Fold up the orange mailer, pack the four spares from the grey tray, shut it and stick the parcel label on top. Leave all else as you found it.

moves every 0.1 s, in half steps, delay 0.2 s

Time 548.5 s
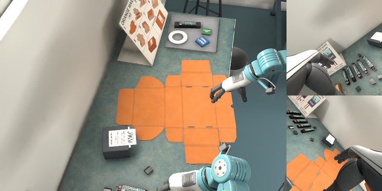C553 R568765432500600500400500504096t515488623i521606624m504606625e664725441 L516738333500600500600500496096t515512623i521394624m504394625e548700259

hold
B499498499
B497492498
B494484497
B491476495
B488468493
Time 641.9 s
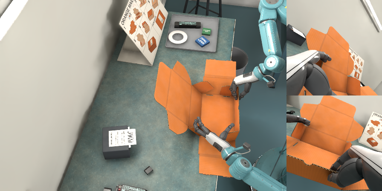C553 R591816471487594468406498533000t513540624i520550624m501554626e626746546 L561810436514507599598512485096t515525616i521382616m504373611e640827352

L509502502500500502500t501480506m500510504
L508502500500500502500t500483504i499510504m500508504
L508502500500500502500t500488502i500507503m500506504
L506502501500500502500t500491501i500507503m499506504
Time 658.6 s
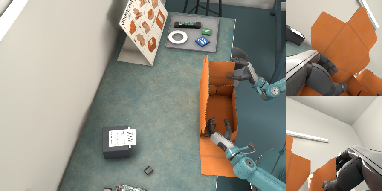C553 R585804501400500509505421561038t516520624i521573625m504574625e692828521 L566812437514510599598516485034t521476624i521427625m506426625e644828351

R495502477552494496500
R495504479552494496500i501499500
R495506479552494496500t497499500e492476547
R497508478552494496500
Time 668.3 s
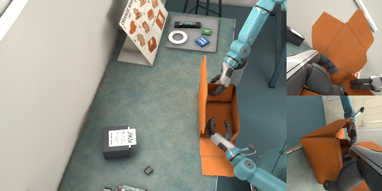C553 R564818487436576505493500400038t516523624i521578626m504574625e631731546 L567813437513508599597518486038t515479624i521427625m507424625e646829353

R496498499t500504499i499491499m500497500
R498498500504500499500t500505499i499491499m500497500
R498506500t500506499i499491499m500497500
R498516500t500506499i500490498m500496499 Lt500499500
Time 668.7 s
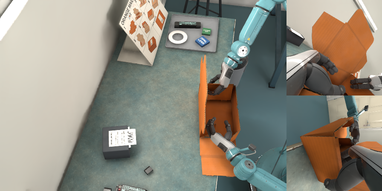C553 R563818487436576510492507401031t516527624i521574626m504571625e630729543 L567813437513508599597518486038t515479624i521427625m507424625e646829353

R498524500t500506499i500490498m500496499
R498530500t500506498i500491498m500496499
R498530500t500506499i500493499m500496500
R498528500t500506499i500493499 Lt500501500
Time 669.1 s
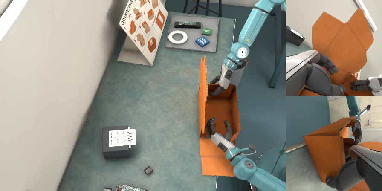C553 R563821487436576511492507401017t516534622i521566624m504566624e629730543 L567813437513508599597518486038t515478624i521427625m507424625e646829353

R499520502t501506499i500492499m500497500
R499514502t501508498i500490498m500496499
Rt502510497i500489497m500495499
Rt502511497i500488497m500495499
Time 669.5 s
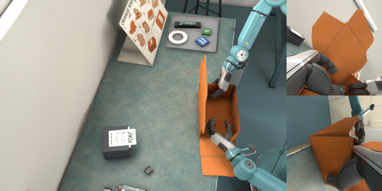C553 R563824487436576510492507401012t515537622i521564625m504563624e628734543 L567813437513508599597518486038t515479624i521427625m507424625e646829353

Rt502512496m500495499
Rt502513495i500488496
Rt502514494i499487495 Lt500499500
Rt502515494m500495498
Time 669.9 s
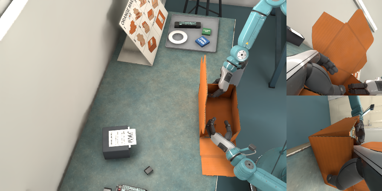C553 R563824487436576510492507401010t515537622i521562625m504562624e628734543 L567813437513508599597518486038t515479624i521427625m507424625e646829353

Rt503517494i499486496m500494498
hold
Rt503518493i500485495m501493498 L498514500501500487500t500501500m498502500
Rt504520492i500485495m501493498 L499510502500500471500i500499500
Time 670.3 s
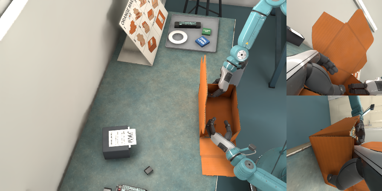C553 R563825487436576510492507401007t515539622i520561624m504560624e628734543 L567813437513508599597518486037t515478624i521427625m507424625e646829353

Rt504520491i500485494m501493497 L499504502497498460500t500505500i500496500m497500500
Rt504522490i500484493m500492497 L500502502498498455500t500507500i500494500m497497500
L502504501499500459500t500505500i500496500m496499500
Rt504524489i499483493m500492497 L502508501499500469500t500508500i500492500m495494500
